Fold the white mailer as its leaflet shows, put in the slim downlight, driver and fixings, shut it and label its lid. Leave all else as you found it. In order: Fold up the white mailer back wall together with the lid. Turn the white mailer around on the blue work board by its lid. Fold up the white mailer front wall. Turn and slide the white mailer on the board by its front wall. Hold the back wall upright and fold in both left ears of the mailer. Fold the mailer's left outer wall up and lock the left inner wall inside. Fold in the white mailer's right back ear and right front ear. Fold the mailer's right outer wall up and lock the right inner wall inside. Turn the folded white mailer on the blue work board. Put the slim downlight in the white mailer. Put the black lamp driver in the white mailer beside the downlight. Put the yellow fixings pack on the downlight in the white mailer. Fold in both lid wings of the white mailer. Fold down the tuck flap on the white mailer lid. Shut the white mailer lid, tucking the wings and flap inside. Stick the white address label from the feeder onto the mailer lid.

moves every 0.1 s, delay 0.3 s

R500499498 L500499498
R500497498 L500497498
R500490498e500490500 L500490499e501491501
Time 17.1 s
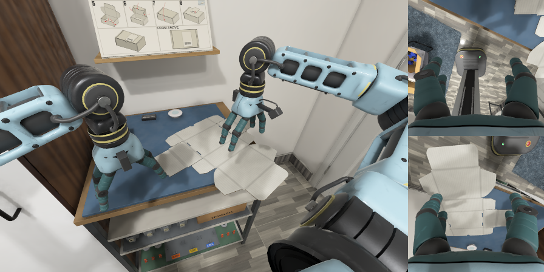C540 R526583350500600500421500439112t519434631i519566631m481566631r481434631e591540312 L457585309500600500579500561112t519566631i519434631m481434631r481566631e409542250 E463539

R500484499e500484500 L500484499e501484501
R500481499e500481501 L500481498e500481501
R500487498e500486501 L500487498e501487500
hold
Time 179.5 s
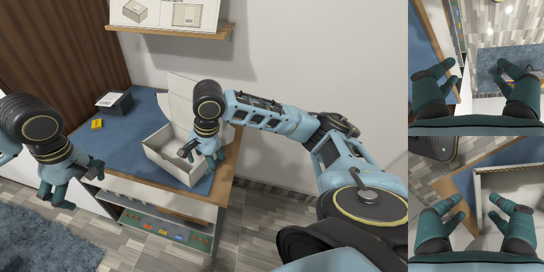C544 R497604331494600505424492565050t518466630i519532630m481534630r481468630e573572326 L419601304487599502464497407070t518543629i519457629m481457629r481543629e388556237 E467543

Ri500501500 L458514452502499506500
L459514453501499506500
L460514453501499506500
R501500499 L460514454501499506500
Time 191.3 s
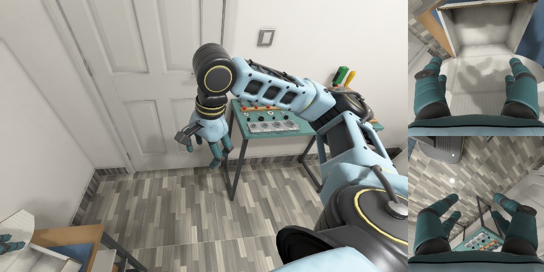C544 R499587324495600505424493565059t518463631i519538631m481538631r481463631e573560328 L383613264470595507468497405112t518566631i519434631m481434631r481566631e385587190 E467543

hold
E507500
E525500
E553501
E583502
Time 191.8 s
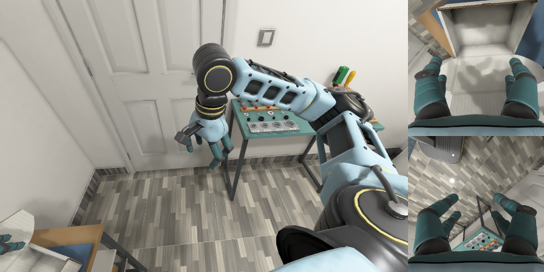C544 R499587324495600505424493565059t518463631i519538631m481538631r481463631e573560328 L383613264470595508468497405112t518566631i519434631m481434631r481566631e385587190 E467543

E612504
E636504
E654505
E664505
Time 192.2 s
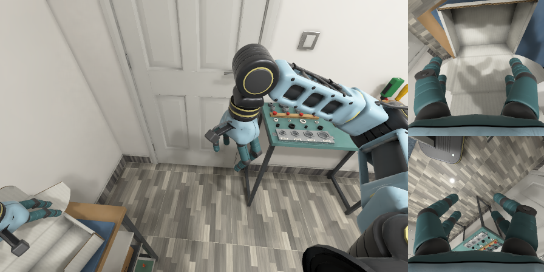C544 R521587322496600506441493581059t518463631i519538631m481538631r481463631e593560308 L394613290472595514447497415112t518566631i519434631m481434631r481566631e379587217 E481543

E666505
E659505
E645505
E625504
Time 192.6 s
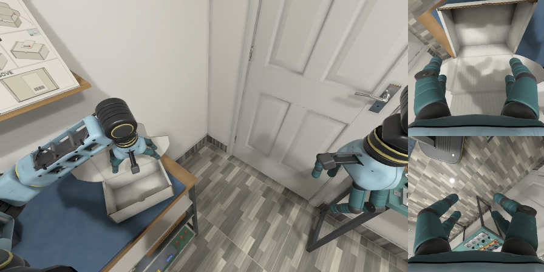C546 R572586289501600507502493600059t518463631i519538631m481538631r481463631e622559234 L452613341487595528406497465112t518566631i519434631m481434631r481566631e396586292 E518545

E598503
E566502
hold
hold
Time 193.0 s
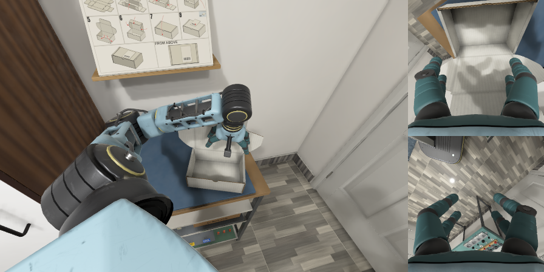C547 R593586236505600505559493580059t518463631i519538631m481538631r481463631e602559162 L524612347505595531403497525112t518566631i519434631m481434631r481566631e450586339 E553546

hold
hold
hold
hold
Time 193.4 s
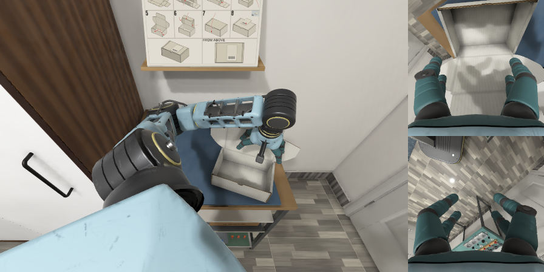C547 R592586220505600505572493569059t518463631i519538631m481538631r481463631e589559146 L544612341510595529409497541112t518566631i519434631m481434631r481566631e469586346 E563546

hold
L481516511t500497501i500505501m500505501r500495501e469475506
L463531523t500488504i500518505m500518505r500482505e440447509
L448537531t500495501i500507502m500507502r500493502
L446532529t500502498i500497498m500497498r500503498e454385500
L444525527501501499500t500499500i500503500m500503500r500497500e475375488
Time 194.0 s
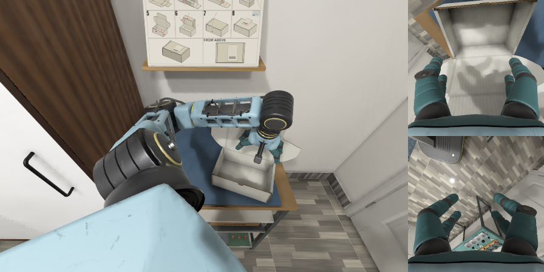C547 R592586219505600505572493569059t518463631i519538631m481538631r481463631e588559146 L541615343510595530409497541112t518564632i519436632m481436632r481564632e467584346 E563546

L439520527502500499500t500503499i500495498m500495498r500505498e487389476
L432516529503498498500i500496498m500496498r500504498
L429514529504498498500
L428515529505498497500
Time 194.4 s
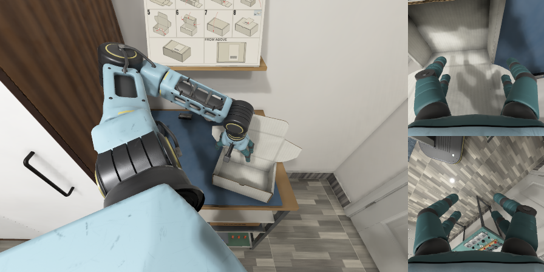C547 R592585219505600505572493569059t518463631i519538631m481538631r481463631e589559145 L523627353511595531409497542102t518560632i519442633m481442633r481558633e449548347 E563546

L429516529505499498500
L434517532505499498500
L442517539505498498500
L467515549505498498500
